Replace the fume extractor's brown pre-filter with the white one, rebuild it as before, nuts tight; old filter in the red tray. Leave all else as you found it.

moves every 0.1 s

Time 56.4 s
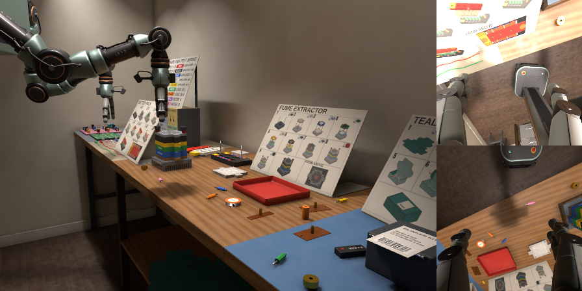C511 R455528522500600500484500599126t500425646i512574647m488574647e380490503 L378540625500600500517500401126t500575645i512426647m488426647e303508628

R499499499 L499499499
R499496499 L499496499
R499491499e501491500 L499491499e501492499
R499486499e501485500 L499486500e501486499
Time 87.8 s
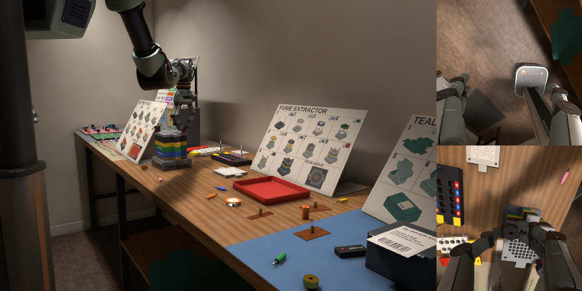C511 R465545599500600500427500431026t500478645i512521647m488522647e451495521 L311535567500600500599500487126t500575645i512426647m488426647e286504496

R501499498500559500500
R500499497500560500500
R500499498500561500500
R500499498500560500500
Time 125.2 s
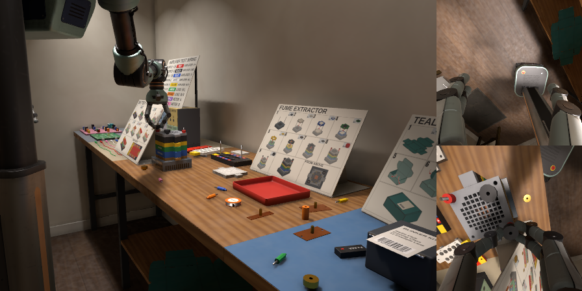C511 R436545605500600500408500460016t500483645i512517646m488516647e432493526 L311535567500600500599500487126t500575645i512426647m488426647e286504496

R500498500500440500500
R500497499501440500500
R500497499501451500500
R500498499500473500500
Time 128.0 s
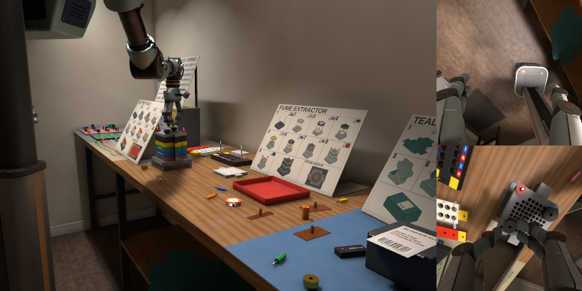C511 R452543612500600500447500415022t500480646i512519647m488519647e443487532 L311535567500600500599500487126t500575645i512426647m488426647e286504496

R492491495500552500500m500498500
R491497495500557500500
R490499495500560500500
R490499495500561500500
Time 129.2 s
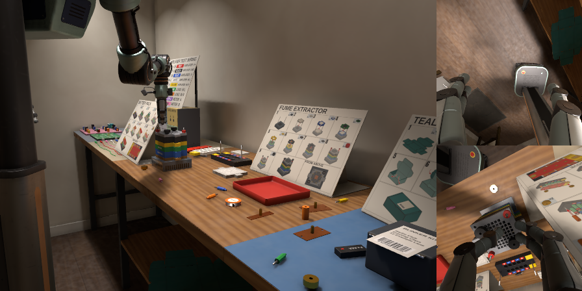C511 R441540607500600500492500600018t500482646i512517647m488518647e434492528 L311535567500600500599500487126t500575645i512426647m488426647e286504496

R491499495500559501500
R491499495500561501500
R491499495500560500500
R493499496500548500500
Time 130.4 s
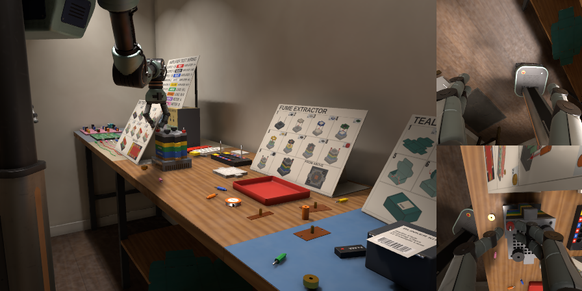C511 R436545605500600500585500553018t500482646i512517647m488518647e431493525 L311535567500600500599500487126t500575645i512426647m488426647e286504496

R500510499
R500506499
R501502499
hold
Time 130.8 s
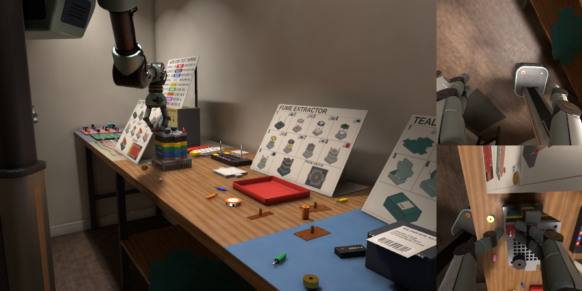C511 R436549605500600500585500553018t500482646i512517647m488517647e431494525 L311535567500600500599500487126t500575645i512426647m488426647e286504496

hold
Rt500506500i500495500m500494500
hold
Rt500506500i500495500m500494500
Rt500506500i500495500m500494500
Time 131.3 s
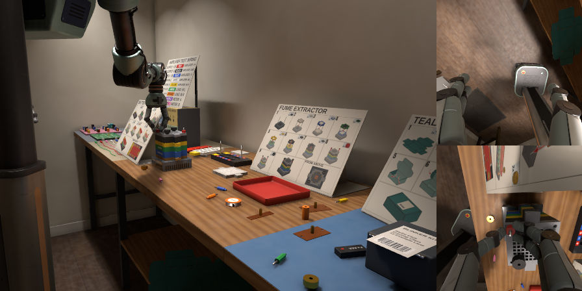C511 R436549605500600500585500553009t500487646i512513647m488512647e431494525 L311535567500600500599500487126t500575645i512426647m488426647e286504496

Rt500501499i500495500m500494499
Rt500503498i500499499m500498499
Rt500506497i500497498m500497498
Rt500509497i500497498m500496498
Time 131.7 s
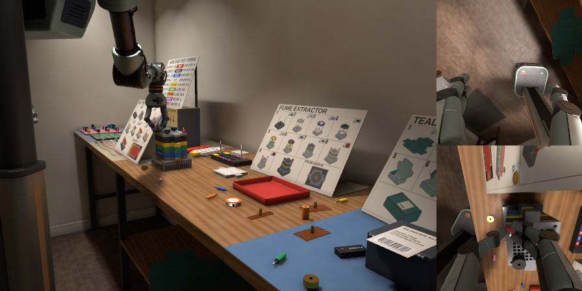C511 R436549605500600500585500553006t500487646i512511647m488510647e431494525 L311535567500600500599500487126t500575645i512426647m488426647e286504496

R500496499
R500489499i500496499
R501483499
R501481499
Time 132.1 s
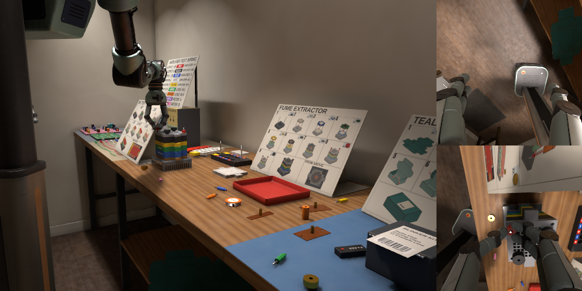C511 R435545605500600500585500553005t500489646i512511647m488510647e431494525 L311535567500600500599500487126t500575645i512426647m488426647e286504496

R503483497
R506488493
R511496489
R515504486
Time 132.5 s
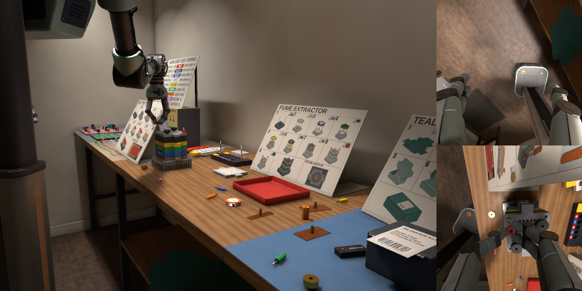C511 R438541603500600500585500553005t500489646i512512647m488511647e432495524 L311535567500600500599500487126t500575645i512426647m488426647e286504496

R514510488
R508515493
R503516497
R500514498
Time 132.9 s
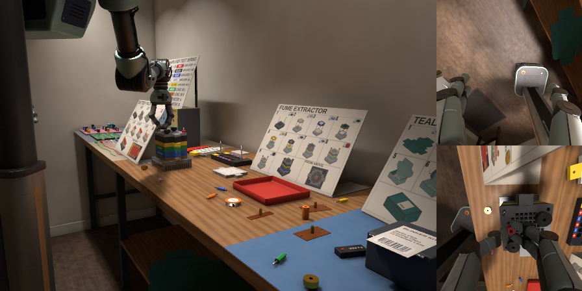C511 R442546600500600500585500553005t500489646i512512647m488511647e434497521 L311535567500600500599500487126t500575645i512426647m488426647e286504496

R500509499t500503499i500497499m500497499
Rt500501500i500499500m500499500
Rt500498500i500502500m500502500
Rt500497500i500503500m500503500
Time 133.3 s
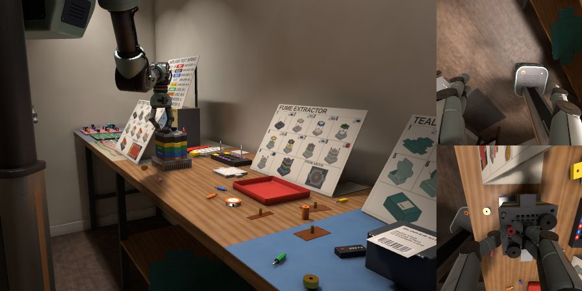C511 R441549600500600500585500553006t500488646i512512647m488511647e434497521 L311535567500600500599500487126t500575645i512426647m488426647e286504496

Rt500496500i500504500m500504500
Rt500493500i500507500m500507500
Rt500492500i500505500
Rm500506499
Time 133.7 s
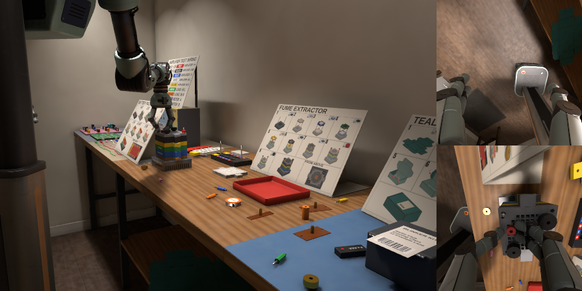C511 R441549600500600500585500553019t500482646i512518647m488517647e434497521 L311535567500600500599500487126t500575645i512426647m488426647e286504496

Rt500499499
Rm500501500
R500493499m500499501
R500481499t500501500i500500499m500498500
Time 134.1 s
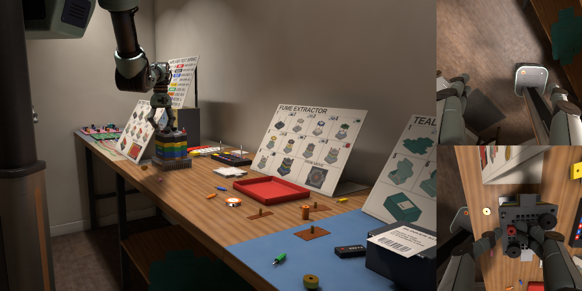C511 R441548600500600500585500553022t500480645i512519647m488520647e434497520 L311535567500600500599500487126t500575645i512426647m488426647e286504496

R506476499i500498499m500499499
R515481498t500504499i500495499m500497499
R527490496t500501500i500499500m500499500
R539496495t500504499i500498500m500496500
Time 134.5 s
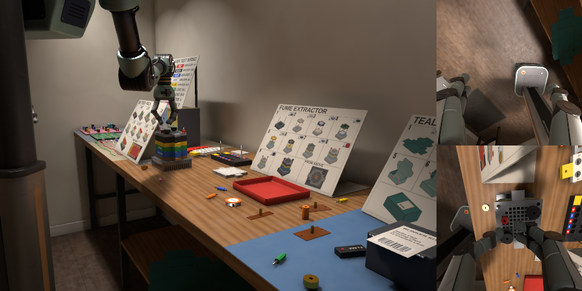C511 R447541599500600500585500553017t500483645i512516646m488517646e438497521 L310535567500600500599500487126t500575645i512426647m488426647e286504496

R545499495t500499501i500501501m500500501
R543499495
R530499496m500501500
R513499498
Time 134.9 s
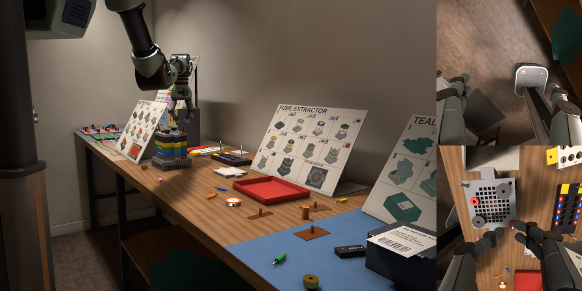C511 R464541598500600500585500553017t500482646i512517647m488517647e451496520 L311535567500600500599500487126t500575645i512426647m488426647e286504496

hold
hold
hold
hold
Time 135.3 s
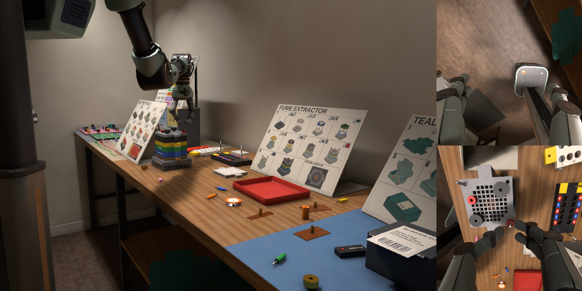C511 R464541598500600500585500553018t500482646i512517647m488517646e451496521 L311535567500600500599500487126t500575645i512426647m488426647e286504496

R501507499
R500514499
R500517498
R500514499
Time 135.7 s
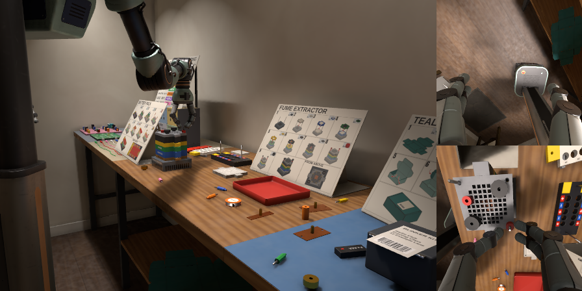C511 R464545598500600500585500553018t500482646i512517647m488517646e451496520 L311535567500600500599500487126t500575645i512426647m488426647e286504496

R500511499
R500506499
hold
R500500499
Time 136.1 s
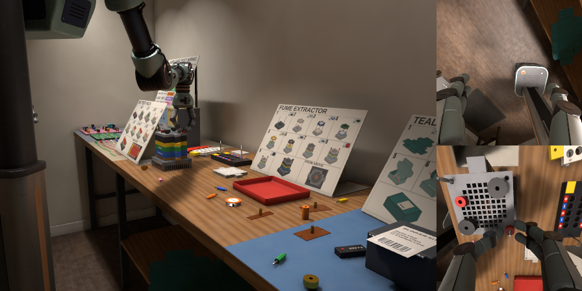C511 R464549598500600500585500553018t500482646i512517647m488517646e451496520 L311535567500600500599500487126t500575645i512426647m488426647e286504496

Rt500505500i500495500m500496500
Ri500494500
Rt500506500i500494500m500496500
Rt500505500i500494500m500495500
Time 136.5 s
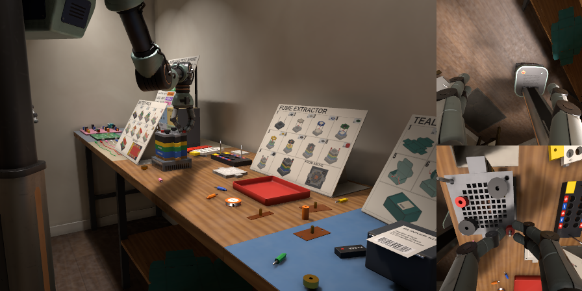C511 R464549598500600500585500553009t500486646i512512647m488514646e450496520 L311535567500600500599500487126t500575645i512426647m488426647e286504496

Rt500501499i500494499
Rt500500499i500499499m500495500
Rt500503499i500498499m500499500
Rt500507498i500496498m500498499
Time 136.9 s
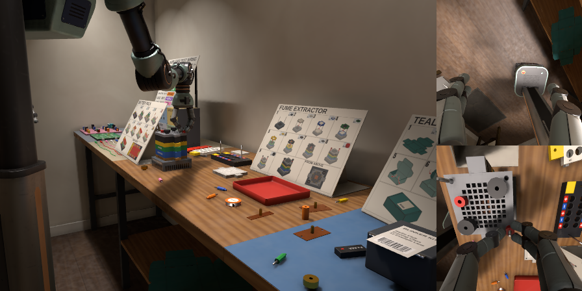C511 R464549598500600500585500553007t500486646i512510647m488510647e450496520 L311535567500600500599500487126t500575645i512426647m488426647e286504496

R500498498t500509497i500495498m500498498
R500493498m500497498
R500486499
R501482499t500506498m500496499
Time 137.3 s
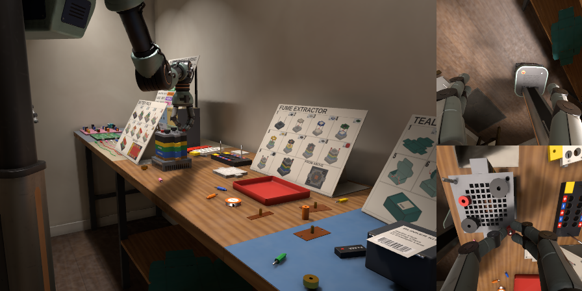C511 R464546598500600500585500553005t500489645i512510647m488511646e451496520 L311535567500600500599500487126t500575645i512426647m488426647e286504496

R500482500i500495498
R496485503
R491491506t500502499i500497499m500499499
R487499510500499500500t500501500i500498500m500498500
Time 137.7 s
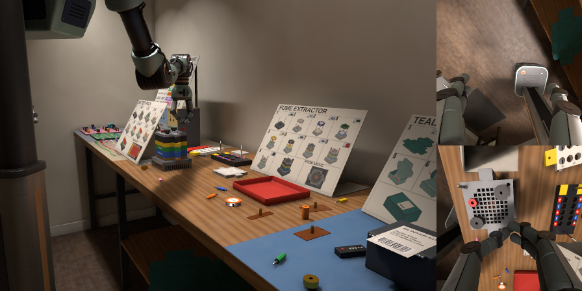C511 R462541600500600500585500553000t500493644i512506645m488508645e450495522 L311535567500600500599500487126t500575645i512426647m488426647e286504496

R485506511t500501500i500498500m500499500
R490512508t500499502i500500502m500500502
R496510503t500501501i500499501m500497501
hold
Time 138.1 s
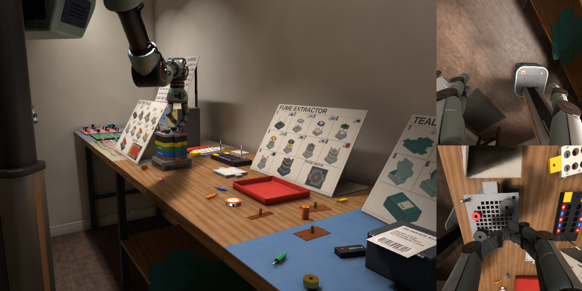C511 R458545603500600500584500554000t500493645i512505647m488508647e446494525 L311535567500600500599500487126t500575645i512426647m488426647e286504496

Rt500502499i500498499m500498499
Rt500505498i500496498m500497498
R500496499t500500499i500500499m500502499
R500492499t500495500i500504500m500505500
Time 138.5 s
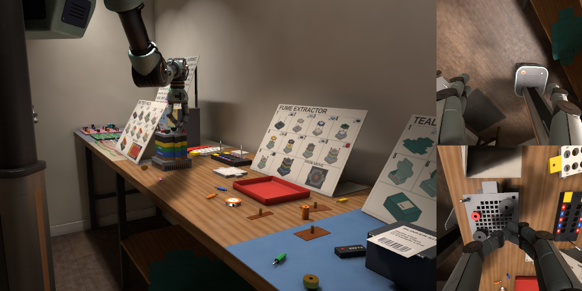C511 R458544603500600500584500554000t500495644i512504646m488505646e446494525 L311535567500600500599500487126t500575645i512426647m488426647e286504496

R503489496t500489501i500511501m500510501
R507489492t500488501i500512501m500510501
R512492488t500492501
R516496485
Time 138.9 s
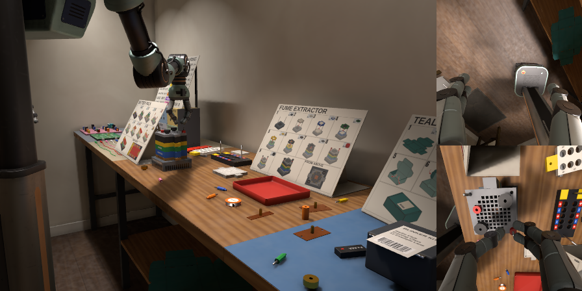C511 R461540601500600500584500553015t500483645i512515647m488515647e448495523 L311535567500600500599500487126t500575645i512426647m488426647e286504496

R513499488
hold
hold
hold
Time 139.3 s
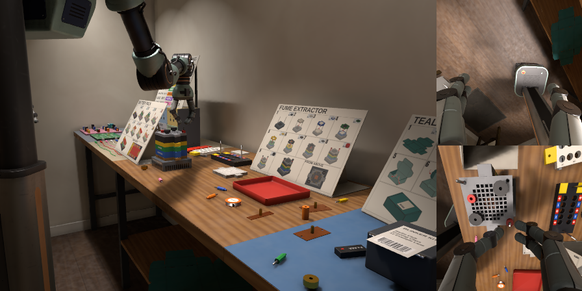C511 R464540598500600500584500554017t500482646i512517647m488517647e451496520 L311535567500600500599500487126t500575645i512426647m488426647e286504496

hold
R500506499500501500500
R500514499
R500517498
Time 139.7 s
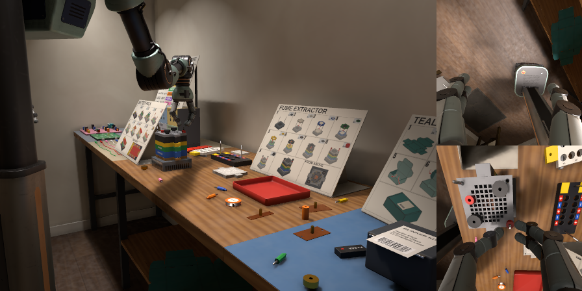C511 R464543598500600500585500553017t500482646i512517647m488517647e451496520 L311535567500600500599500487126t500575645i512426647m488426647e286504496

R500514499
R500511499
R499506499
hold
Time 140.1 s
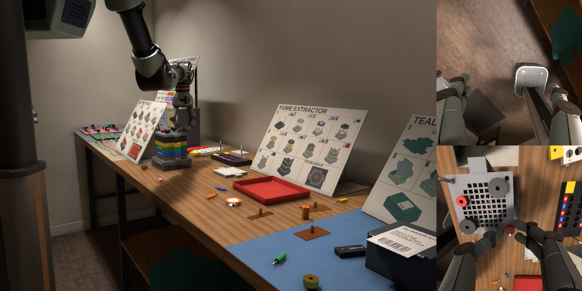C511 R464548598500600500585500553017t500482646i512517647m488517647e450496520 L311535567500600500599500487126t500575645i512426647m488426647e286504496

R500500499
Rt500504500i500495500m500496500
Rt500505500i500494500m500495500
Rt500505500m500495500
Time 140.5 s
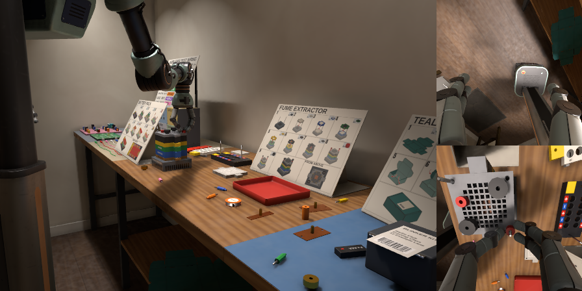C511 R464549598500600500585500553014t500484646i512515647m488515647e450496520 L311535567500600500599500487126t500575645i512426647m488426647e286504496

Rt500505500i500494500m500495500
Rt500503500i500494500m500495500
Rt500500499i500497500m500494500
Rt500504498i500497498m500497498
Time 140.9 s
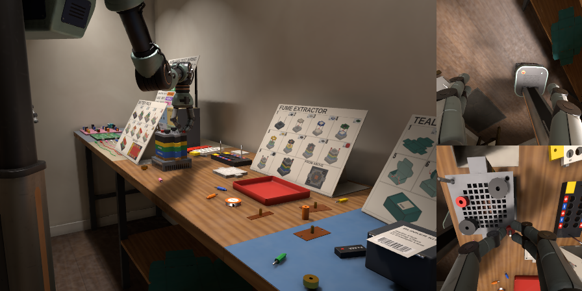C511 R464549598500600500585500553006t500487646i512510648m488510648e450496520 L311535567500600500599500487126t500575645i512426647m488426647e286504496

Rt500508497i500496498m500497498
R500498498i500497498
R500492498i500496498
R500486499m500495498
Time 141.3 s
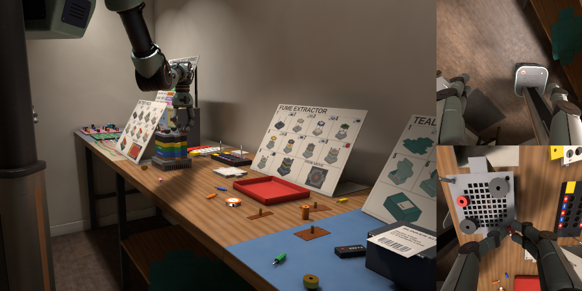C511 R464548598500600500585500553005t500488646i512510647m488511647e450496520 L311535567500600500599500487126t500575645i512426647m488426647e286504496

R500482499i500495498
R500482500
R496486503
R492491506
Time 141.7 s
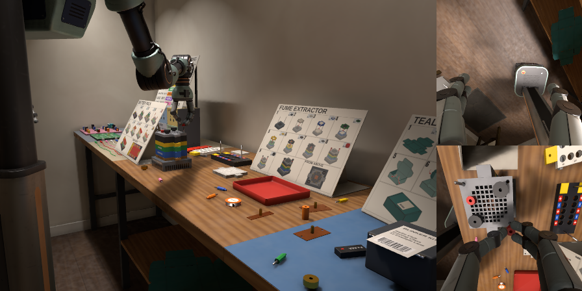C511 R463541599500600500585500553005t500488646i512510647m488511647e450495521 L311535567500600500599500487126t500575645i512426647m488426647e286504496

R487499510
R485506512
R489512508
R495517503
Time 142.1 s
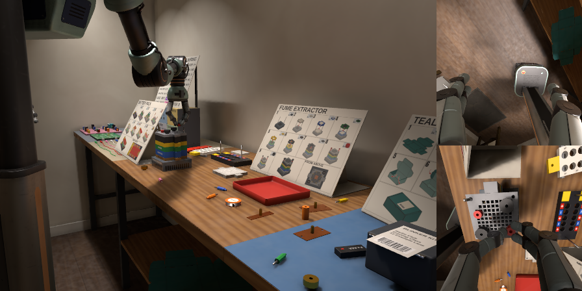C511 R458543603500600500585500553005t500488646i512510647m488511647e446493525 L311535567500600500599500487126t500575645i512426647m488426647e286504496

R500516499
R501512498t500504499i500496499m500496499
Rt500501500i500499500m500499500
R500501499t500499500i500501500m500501500
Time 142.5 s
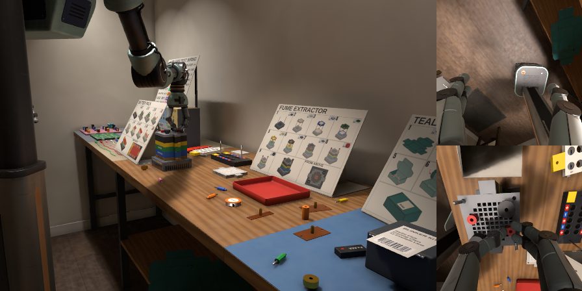C511 R458549603500600500585500553006t500488646i512511647m488511647e446494524 L311535567500600500599500487126t500575645i512426647m488426647e286504496

Rt500498500i500502500m500502500
R500499499t500497500i500503500m500504500
Rt500496500i500505500m500505500
Rt500495500i500506500m500506500
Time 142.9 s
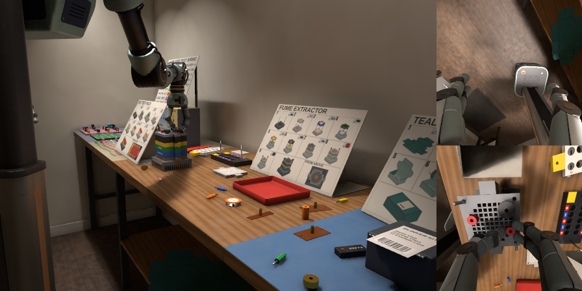C511 R458549603500600500585500553012t500485646i512514647m488514647e446494524 L311535567500600500599500487126t500575645i512426647m488426647e286504496

Rt500496499
hold
hold
R500497499
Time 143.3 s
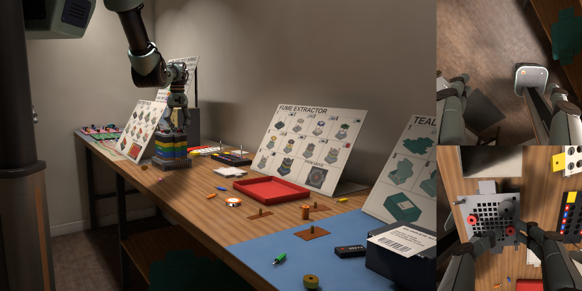C511 R458549603500600500585500553020t500481645i512518647m488519647e446494524 L311535567500600500599500487126t500575645i512426647m488426647e286504496

R500487499m500500499
R499477499t500496500i500504499m500503499
R495476498t500488500i500512499m500512499
R489482497t500486500i500514499m500514500
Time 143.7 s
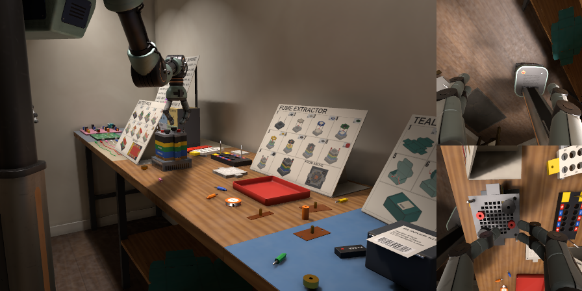C511 R457541603500600500585500553033t500474645i512524646m488524646e446494525 L311535567500600500599500487126t500575645i512426647m488426647e286504496

R482490496i500511500
R479496495
R486499496
hold
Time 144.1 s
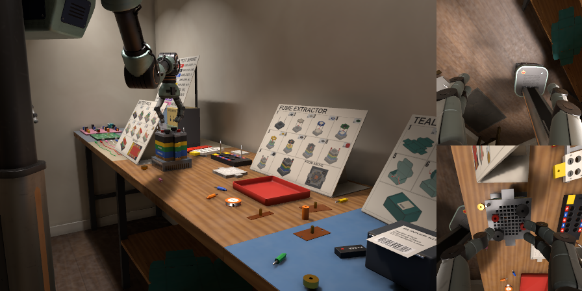C511 R450539602500600500585500553049t500466645i512532646m488532646e441495524 L311535567500600500599500487126t500575645i512426647m488426647e286504496

hold
hold
hold
R500499499t500496500i500505500m500505500
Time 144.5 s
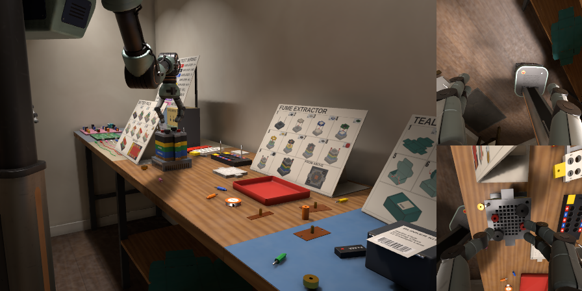C511 R450539602500600500585500553049t500466645i512532646m488533646e441495524 L311535567500600500599500487126t500575645i512426647m488426647e286504496

Rt500487500i500513500m500513500
Rt500479500i500521500m500521500
Rt500475500i500526500m500526500
Rt500473500i500527500m500527500
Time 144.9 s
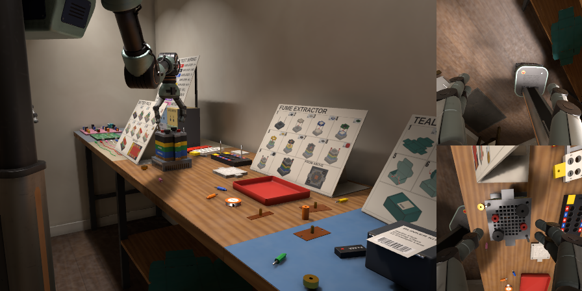C511 R450539602500600500585500553096t500443646i512556647m488556647e441495524 L311535567500600500599500487126t500575645i512426647m488426647e286504496

Rt500481501i500521500m500521500
Ri500513499m500513499
Rt500493499
Rt500497499i500502500m500502500
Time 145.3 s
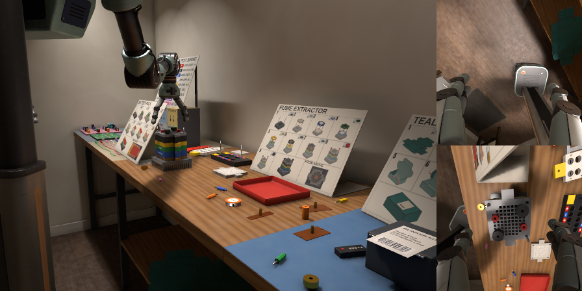C511 R450539602500600500585500553126t500426646i512573647m488573646e441495524 L311535567500600500599500487126t500575645i512426647m488426647e286504496

hold
R500500499t500503500i500497500m500497500
R500505499t500506502i500494502m500494502
R500512498t500503500i500497500m500497500
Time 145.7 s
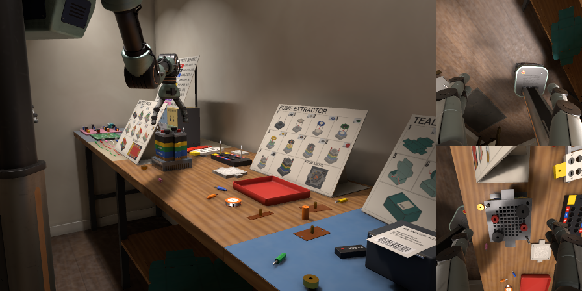C511 R450541602500600500585500553123t500429647i512570647m488570647e441495524 L311535567500600500599500487126t500575645i512426647m488426647e286504496

R500522498t500503500i500496500m500496500
R500531499t500502499
R500534499t500503499i500497499m500497499
R500531499t500501500i500501500m500501500
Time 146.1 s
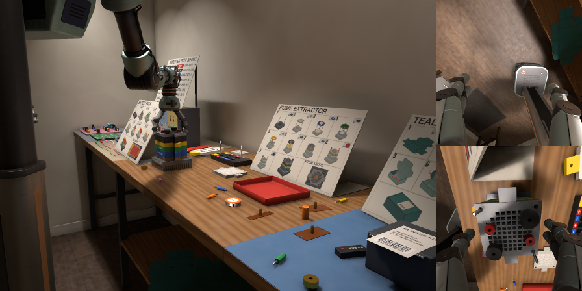C511 R450554602500600500585500553116t500433646i512566647m488566647e441496523 L311535567500600500599500487126t500575645i512426647m488426647e286504496

R500527499t500507502i500495501m500494501
R501521499t500501500i500499500m500499500
R501512498t500506501i500494501m500494501
Rt500514502i500489502m500489502
